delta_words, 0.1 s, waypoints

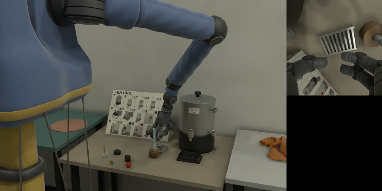R 85 707 1728, -21 95 21, -70 0 -72, 25, tips 0 -24 158, 15 23 160, -15 23 160. Base. Camera 779, 0 26 97, 100 1 0

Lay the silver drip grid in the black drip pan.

R right 2 down 9 near 10 ccw 13 close 1t500500500i500500500m500499500 B500500500
